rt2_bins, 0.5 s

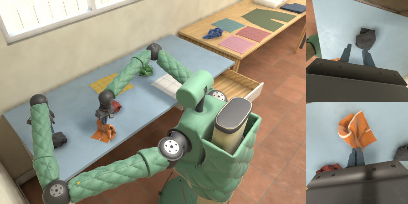R 590 238 890, 13 14 -98, 9 98 15, 2. L 719 520 982, 1 0 -100, 99 -12 1, 34. Base. Camera -353 895 2031, 48 -58 -66, -78 -63 -1

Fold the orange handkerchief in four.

0 125 100 109 155 129 131 254 128 128 128 128 128 128 177 128 128 128
